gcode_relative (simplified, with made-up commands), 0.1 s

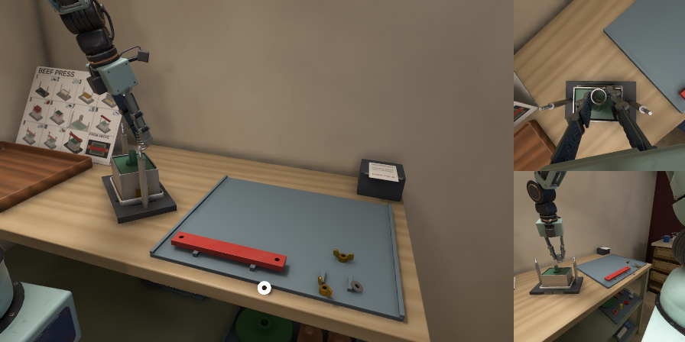R 563 48 182, 29 -19 -94, -55 -83 0, 30. Base. Camera -173 -371 440, 90 15 -40, 18 -98 5

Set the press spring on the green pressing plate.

G91 G1 X-2.3 Y8.3 Z-0.8 A0.0 B0.0 C0.0 S26.6
